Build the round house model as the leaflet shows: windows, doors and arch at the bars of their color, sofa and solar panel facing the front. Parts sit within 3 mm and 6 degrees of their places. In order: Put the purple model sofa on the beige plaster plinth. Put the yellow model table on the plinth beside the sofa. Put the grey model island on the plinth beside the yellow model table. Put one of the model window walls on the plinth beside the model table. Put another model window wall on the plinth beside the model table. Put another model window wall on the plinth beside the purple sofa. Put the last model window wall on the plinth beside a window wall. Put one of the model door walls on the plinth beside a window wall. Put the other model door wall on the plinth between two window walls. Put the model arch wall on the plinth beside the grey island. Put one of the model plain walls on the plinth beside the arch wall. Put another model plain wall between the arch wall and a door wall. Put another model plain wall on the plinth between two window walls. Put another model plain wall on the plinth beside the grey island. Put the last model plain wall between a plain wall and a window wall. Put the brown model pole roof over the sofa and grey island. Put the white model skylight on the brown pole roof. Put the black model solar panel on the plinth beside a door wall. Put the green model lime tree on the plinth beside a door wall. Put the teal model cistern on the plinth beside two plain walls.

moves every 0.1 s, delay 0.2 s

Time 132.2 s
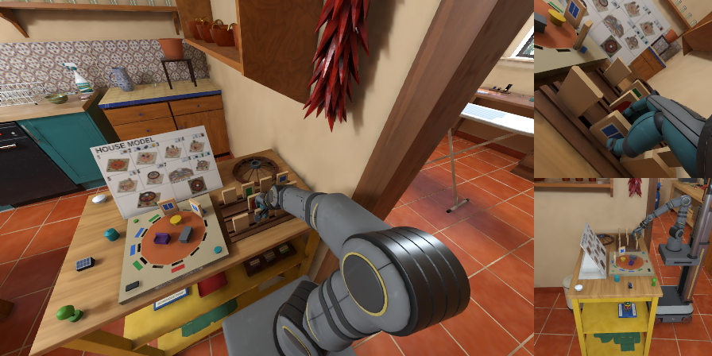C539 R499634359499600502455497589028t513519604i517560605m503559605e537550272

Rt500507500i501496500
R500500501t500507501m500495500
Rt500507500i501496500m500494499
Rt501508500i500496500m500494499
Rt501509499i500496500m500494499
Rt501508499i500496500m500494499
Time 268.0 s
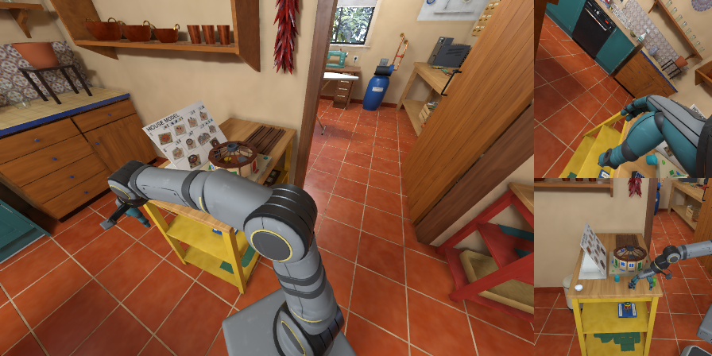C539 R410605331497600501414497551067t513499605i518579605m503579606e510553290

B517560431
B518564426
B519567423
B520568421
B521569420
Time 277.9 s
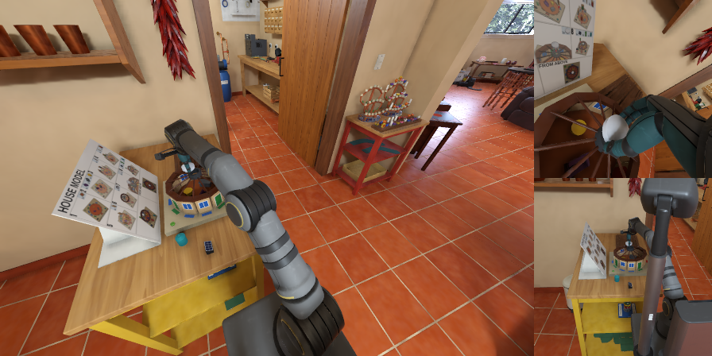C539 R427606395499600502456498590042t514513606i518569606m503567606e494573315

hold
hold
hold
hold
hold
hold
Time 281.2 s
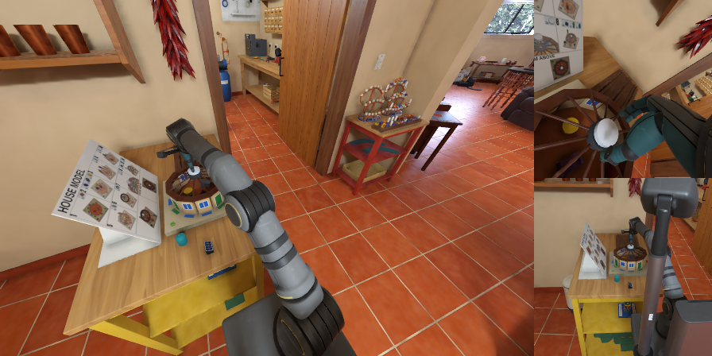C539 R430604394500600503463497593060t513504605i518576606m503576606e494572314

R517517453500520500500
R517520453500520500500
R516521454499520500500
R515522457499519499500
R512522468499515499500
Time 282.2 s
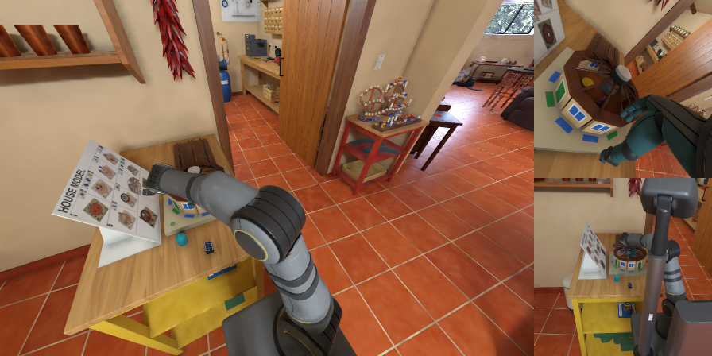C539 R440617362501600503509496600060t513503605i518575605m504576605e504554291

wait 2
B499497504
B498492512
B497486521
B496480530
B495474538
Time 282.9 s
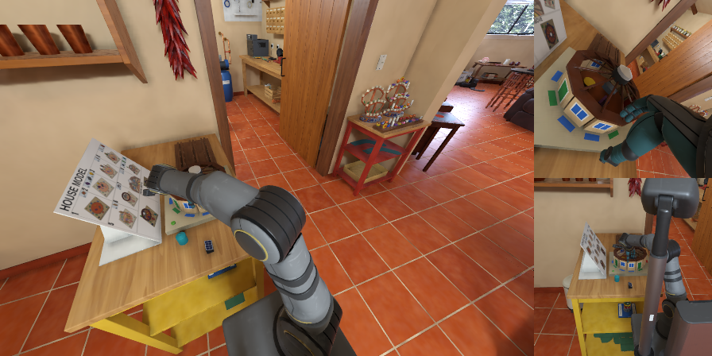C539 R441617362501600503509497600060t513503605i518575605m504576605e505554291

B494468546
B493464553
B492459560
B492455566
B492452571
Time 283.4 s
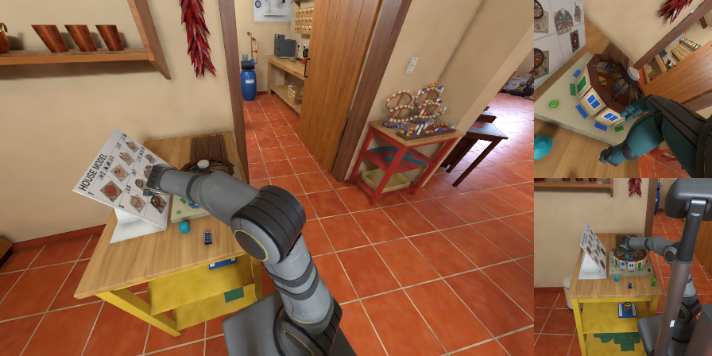C539 R441617362501600503509497600060t513503605i518575605m504576605e504554291

B491449575
B491446579
B491444582
B491443584
B491442585
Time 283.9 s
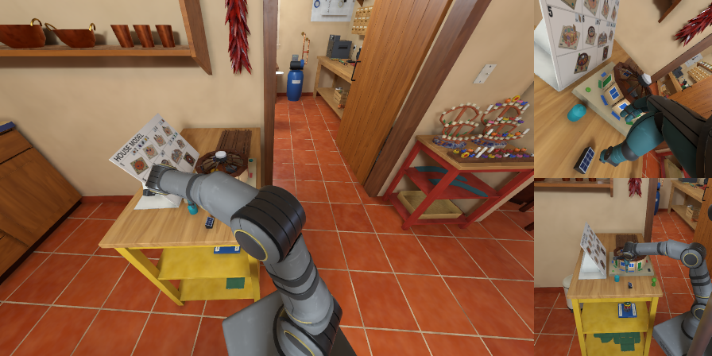C539 R441617362501600503509497600060t513503605i518575605m504576605e504554291

B491443584
B491444583
B491445581
R500500501 B491447578
B491450574
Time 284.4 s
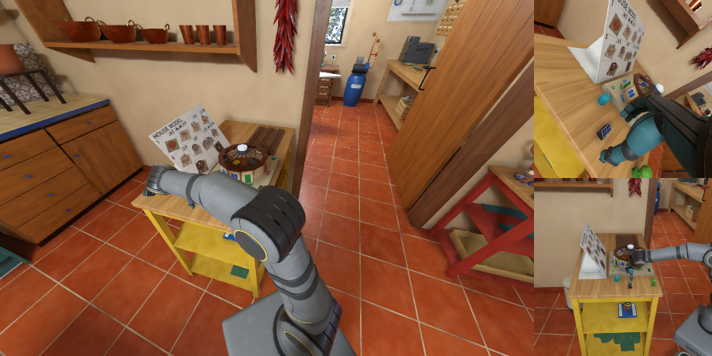C539 R440617362501600503509497600060t513503605i518575605m504576605e504554291

B492453569
B493457563
B493461557
B493466550
B494471543
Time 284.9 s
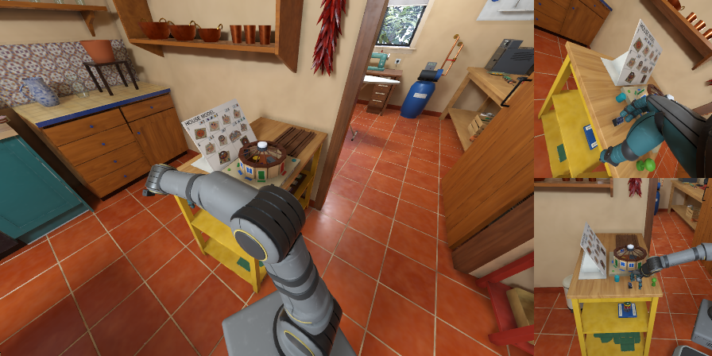C539 R440617362501600503509497600060t513503605i518575605m504576605e503554291

B495477535
B496482526
B498488517
B499494509
B501496504
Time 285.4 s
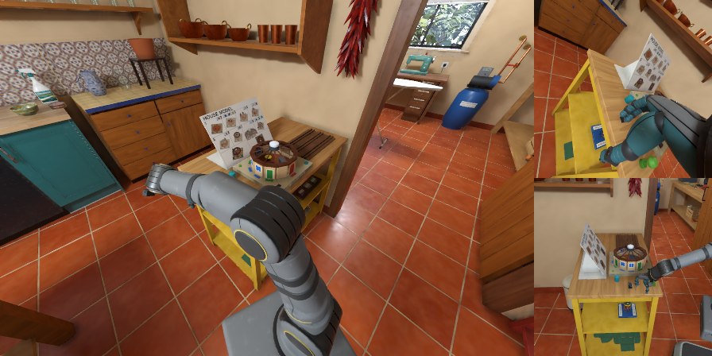C539 R440617362501600503509497600060t513503605i518575605m504576605e503554291

B504491506
B509481511
B513471517
B517463523
B521456528
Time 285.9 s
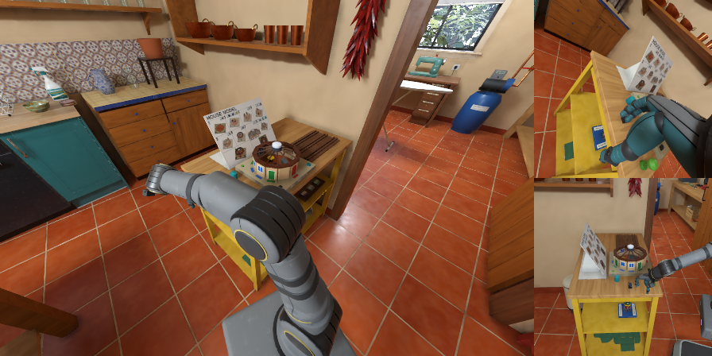C539 R441617363501600503509497600060t513503605i518575605m504576605e505554293

B524450532
B526445535
B528441538
B530438539
B531437540
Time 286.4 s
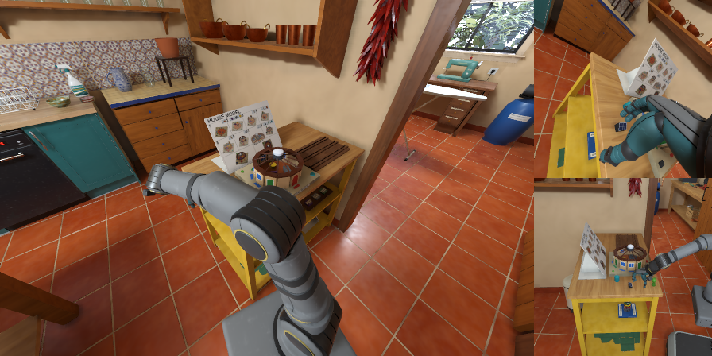C539 R441617362501600503509497600060t513503605i518575605m504576605e504554291

B531437540
B530439539
B528442537
B526446534
B523451531
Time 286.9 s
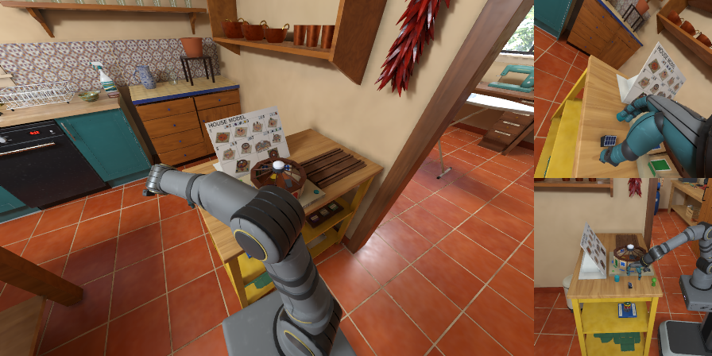C539 R440617362501600503509497600060t513503605i518575605m504576605e503554291

B520458527
B516465522
B512474516
B508483511
B504492505
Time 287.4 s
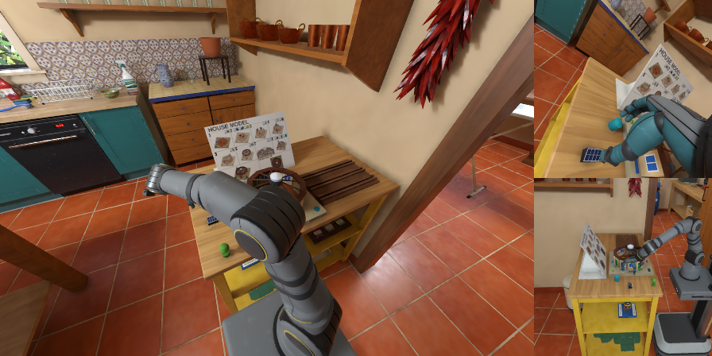C539 R440617362501600503509497600060t513503605i518575605m504576605e504554291

hold
hold
hold
hold
R502500500500504500500t500499499i500497500m500498500
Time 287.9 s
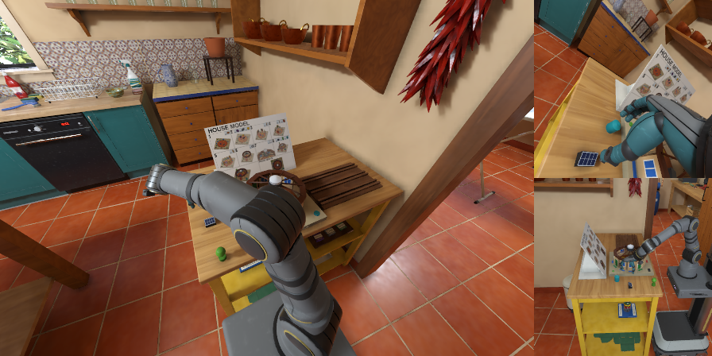C539 R440617362501600503509497600060t513503605i518575605m504576605e504554291

R502501500500508500500t500502499m500496500
R503503499500514500500t500503499
R504504499500518500500t500503500i500497500m500498500
R505504498500521500500i500499500
R504504498500522501500
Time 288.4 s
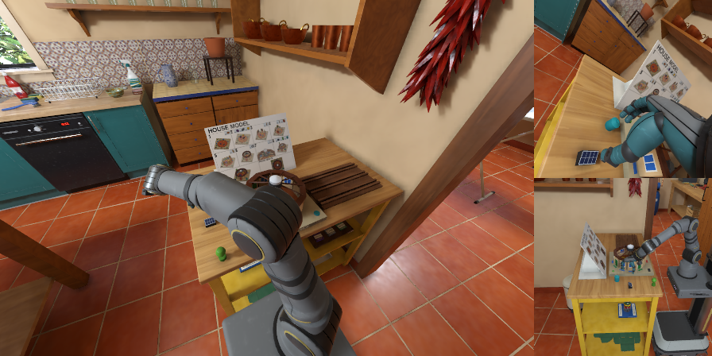C539 R441618362502600503521497598055t513505604i518572605m504572605e501556292

R505504499500522500500
R505504499500522500500
R505504498500522500500
R504504498500521500500
R504504498500521500500
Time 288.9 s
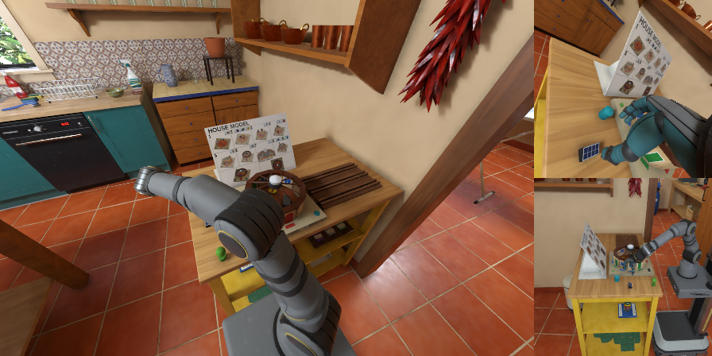C539 R443619361502600503550497587053t513506604i518571605m504572605e496559294

R505504499500521500500
R505505498500522500500
R505508498500522500500
R505517498500522501500
R505527499500521501500
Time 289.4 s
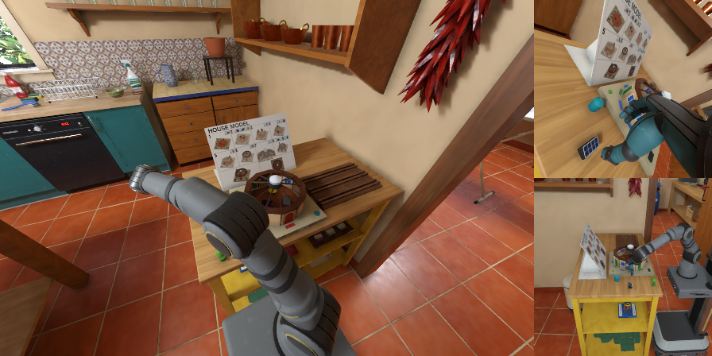C539 R445621360502600502576497565053t513506604i518571605m504572605e490563297

R504536500500516500500
R502540500500510500500
R502533500500505500500
R501521500
R501509500
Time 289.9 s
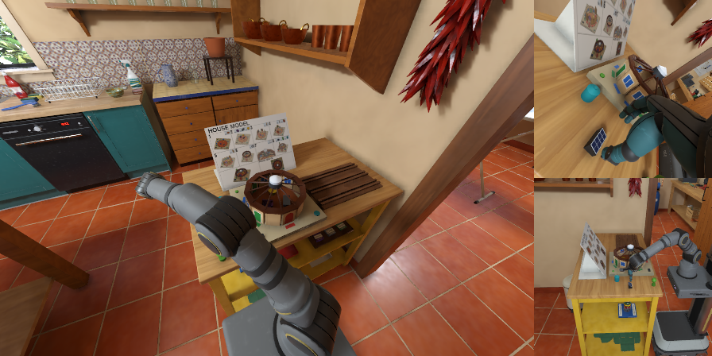C539 R446634359502600501591497541053t513506604i518571605m504572605e484570301

hold
hold
hold
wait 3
R501511500
R502521500499500500500
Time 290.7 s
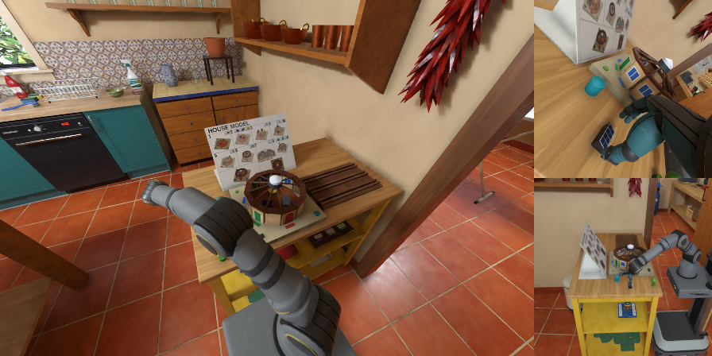C539 R446639359502600501592497540053t513506604i518571605m504572605e483571301

R502526500
R501521500
R501513500
hold
hold
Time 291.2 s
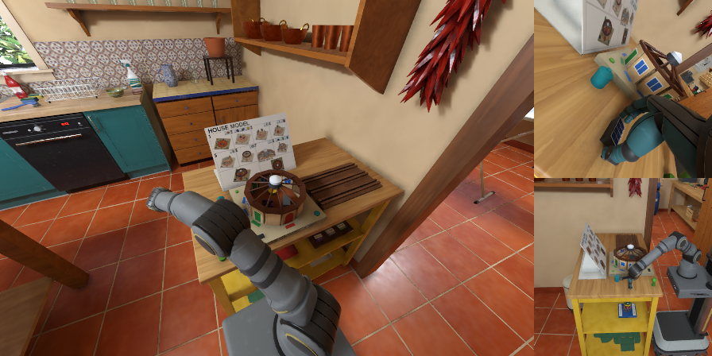C539 R446648359502600501592498540053t513506604i518571605m504572605e482574302

hold
Rt501507500i500495500m500496500
Rt501510501i500496501m499497501
Rm499497501
Rt501509500i500496501m500497501
Rt500507499i500495500m500496500
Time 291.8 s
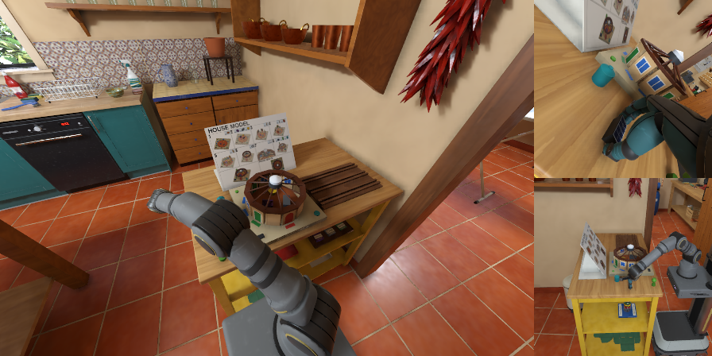C539 R447649359502600501592498540042t514514605i518568606m503569606e481574302

Ri500494500m500495500
Rt500506500i500494500m500495500
Rt501508499
Rt501509499
Ri500496499
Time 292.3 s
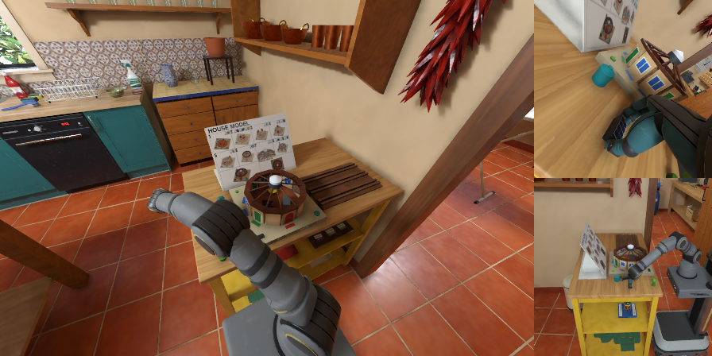C539 R447649359502600501592498540037t514516605i518565606m503565606e481574302

hold
Rm500496499
hold
R501498501
R501491500
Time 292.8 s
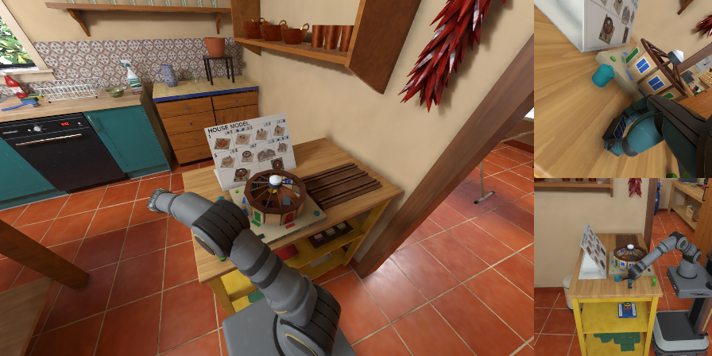C539 R447649359502600501592498540036t515517605i518565606m503565606e481574302

R505483499
R518478494
R534477489
R546478484
R552481482500499499500
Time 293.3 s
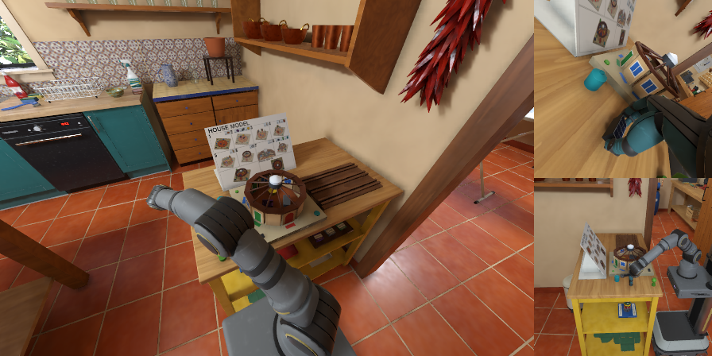C539 R450643357502600501592498540036t515517605i518565606m503565606e484571301

R555483481
R556483480
R557483480
R556484480
R556487480499499500500
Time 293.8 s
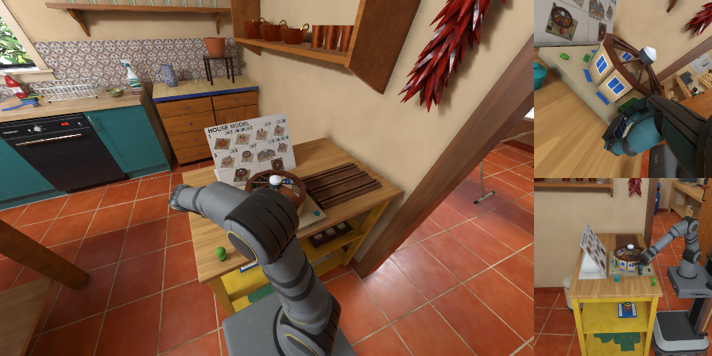C539 R476634348502600501591497541036t515517605i518565606m503565606e506553289

R553493482
R540509487
R524523492
R510526497
R504518499
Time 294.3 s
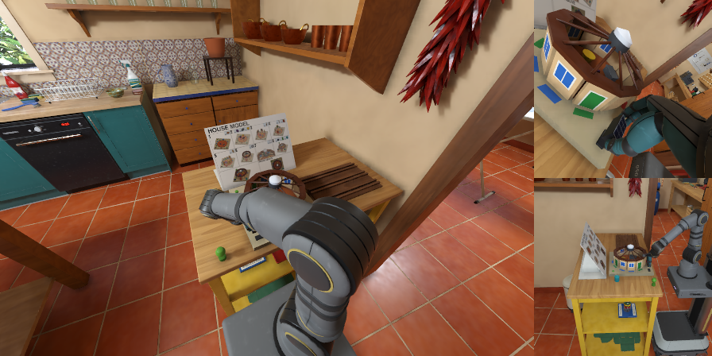C539 R495633341502600501591498542036t515517605i518565606m503565606e521549280

R501509500
hold
hold
hold
hold
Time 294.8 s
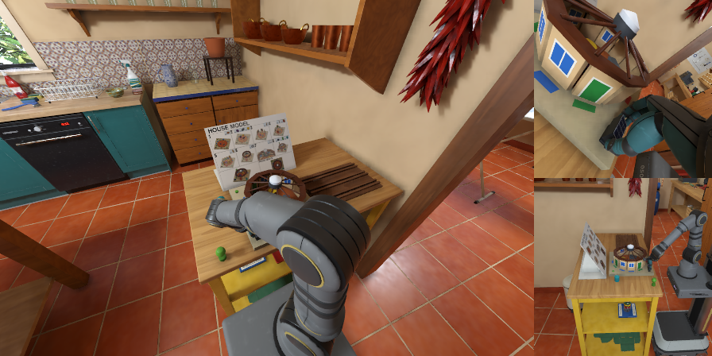C539 R497639340502600501591497542036t515517605i518565606m503565606e519549281

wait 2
R500502501499499499500
R500504501498497498500
R500507501
R500509501
R500509500
R500507501
R500505501
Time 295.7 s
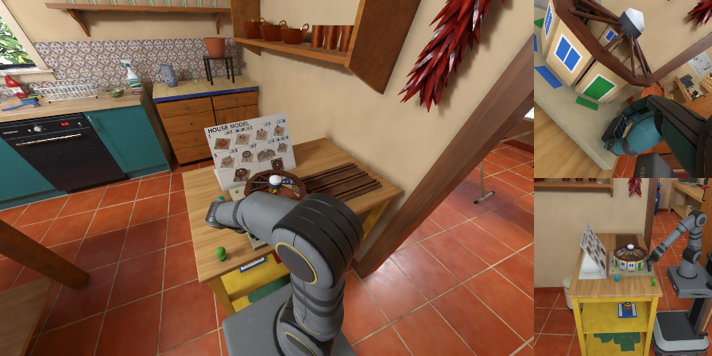C539 R497641340504600499590497544036t515517605i518565606m503565606e518549282

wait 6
Rt500504500i500498500m500498500
Rt500501500i500499500m500499500
Rt500499500i500501500m500501500
R501498500t500498500i500502500m500502500
R501491500t500498500i500503500m500503500
R500482500t500497500i500503500m500503500
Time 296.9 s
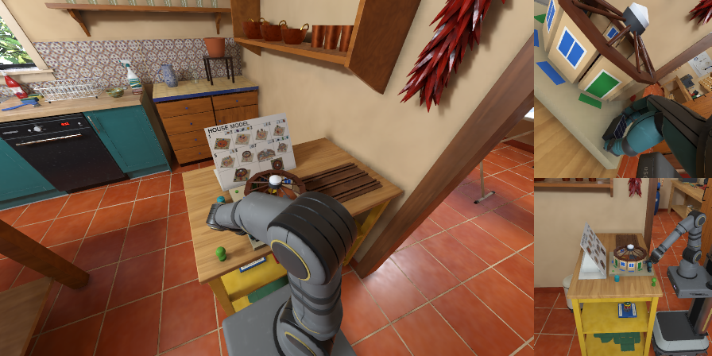C539 R497643340504600499590497544038t515516605i518566606m503566606e517550283

R497472500t499491499i500508499m500507499
R492466497500499500500t499492499i500505499m500505499
R476472488500497500500i500502499m500503499
R460482480500495501500t499498500i500499500
R448493474501493501500t499500500
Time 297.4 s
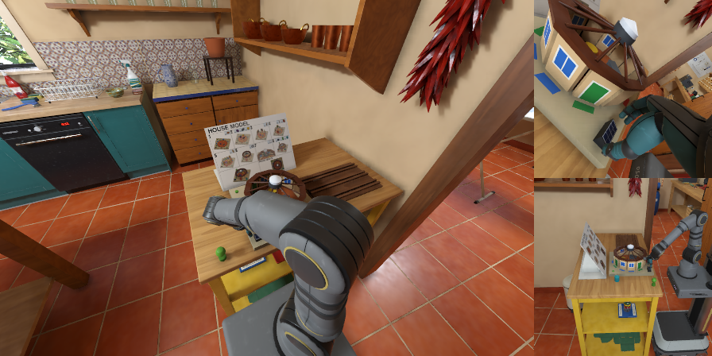C539 R496635340504600499590497544052t514508605i518573605m503572606e521549280

R445499472501493501500
R448502473501493501500m501500500
R454503476501494501500
R467502483500495501500
R480501490
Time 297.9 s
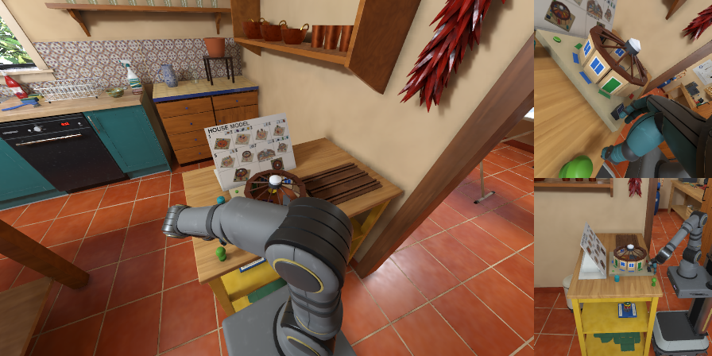C539 R474630329503600501585497553053t513506605i518572605m503572605e515550281

hold
R497500500
R500500501500500500500
hold
hold
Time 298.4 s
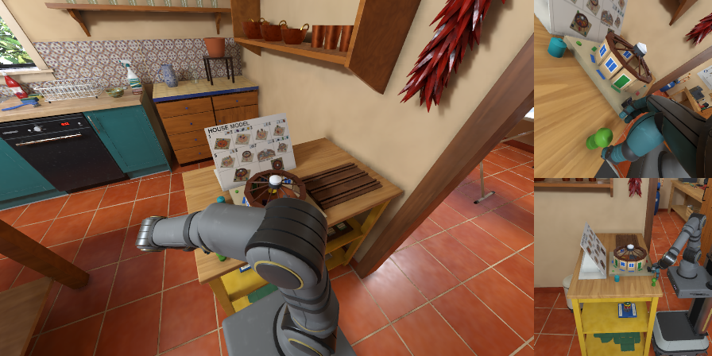C539 R465631324503600501583497556053t513507605i518572605m504572605e509551282

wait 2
R501511501t500504500i500495500m500495500
R501523501
R501537501t500504500
R501543501m500499500
R501538501t500507500i500496500m500498500
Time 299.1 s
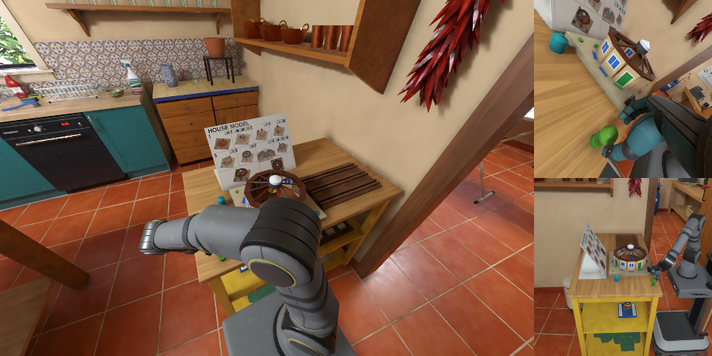C539 R465638324503600502583497556046t513510605i518567605m504568605e506552283

R501527501t500501500i500499500m500499500
R501513500t500504500i500497500m500497500
Rt500498500i500502500m499500500
hold
Rm500501500
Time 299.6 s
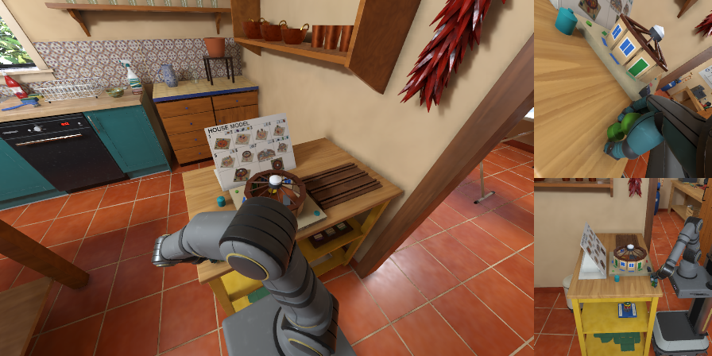C539 R465649324503600502583497556040t513513605i518565605m504566605e501554285

hold
Rt501507500i500496500m500496500
Rt500507500i501497501m499497501
Rt500507500
Rt500507500i501497501m500497501
Rt501507500
Rt501507500m500497501
